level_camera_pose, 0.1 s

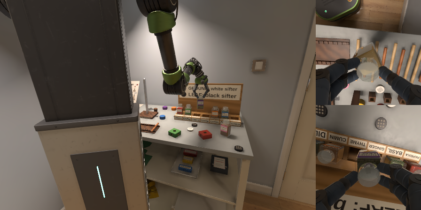R 295 287 1027, -2 100 -2, -100 -2 8, 28, tips 0 -23 145, 12 22 146, -12 22 147. L -419 293 1012, 0 100 0, -92 0 39, 28, tips 0 24 145, 12 -21 147, -12 -21 147. Base. Camera 478, -2 31 95, 100 6 0
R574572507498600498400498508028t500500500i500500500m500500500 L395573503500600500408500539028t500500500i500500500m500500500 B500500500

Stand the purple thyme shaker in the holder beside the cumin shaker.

R582579506497600498403498523013t500506498i500497499m500496498 L395573503500600500408500539013t500494499i500505499m500504499
